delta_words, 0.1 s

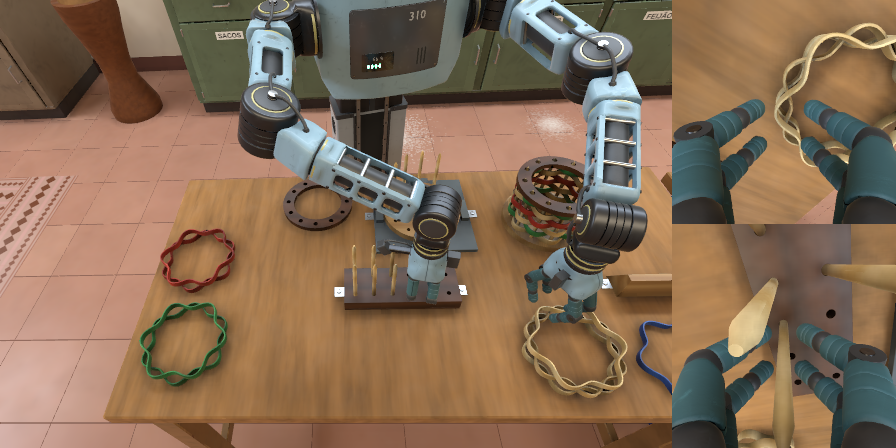R 134 684 409, 0 100 0, 23 0 97, 19, tips 18 -18 131, 19 18 131, -19 17 131, -19 -17 131. L 363 665 361, 0 100 0, 50 0 -87, 31, tips 19 24 131, 19 -23 131, -19 -23 131, -19 23 131. Base. Camera 742, -4 76 65, 100 5 0

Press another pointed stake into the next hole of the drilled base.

R left 1 down 4t500499500i500500500m500499500r500500500 L right 0 open 1t500500500i500500500m500500500r500500500 B500500500
